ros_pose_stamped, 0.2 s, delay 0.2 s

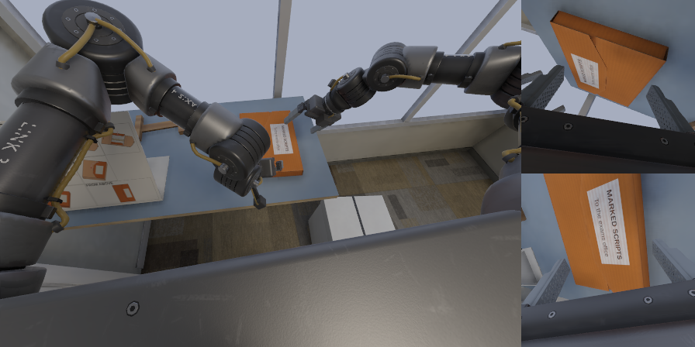R 573 -228 134, 28 47 -84, -3 -86 -50, 110. L 433 -65 129, 55 -32 -77, 21 95 -25, 110. Base. Camera 117 -11 624, 50 -8 -86, -16 -99 0
right_pose: {position: {x: 0.5730, y: -0.2284, z: 0.1336}, orientation: {x: -0.957, y: 0.050, z: -0.132, w: 0.255}}
right_gripper: {position: 0.1100}
left_pose: {position: {x: 0.4333, y: -0.0652, z: 0.1288}, orientation: {x: 0.065, y: 0.939, z: -0.152, w: 0.301}}
left_gripper: {position: 0.1096}
base: {forward: 0.0000, left: 0.0000, turn_left: 0.000}

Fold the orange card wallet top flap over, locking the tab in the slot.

finished: true
